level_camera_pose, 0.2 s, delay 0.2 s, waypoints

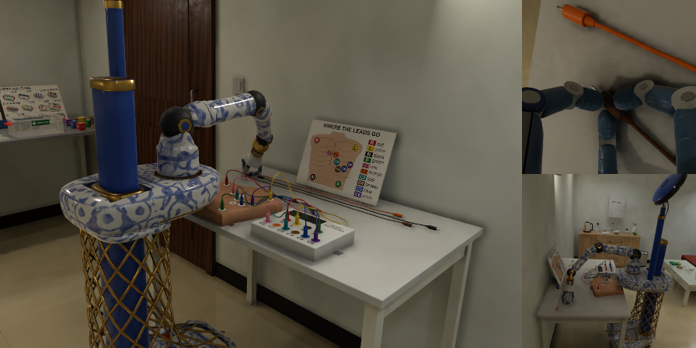R -54 608 2088, -32 82 46, 48 57 -67, 12, tips 0 -14 132, 13 6 132, -13 5 132. Base. Camera 614, 1 28 96, 100 -3 0
R486652772468582546548557433012t500500500i500500500m500500500 B500500500

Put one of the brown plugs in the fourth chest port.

R486653772468582547548557433010t500499500i498501499m502501499
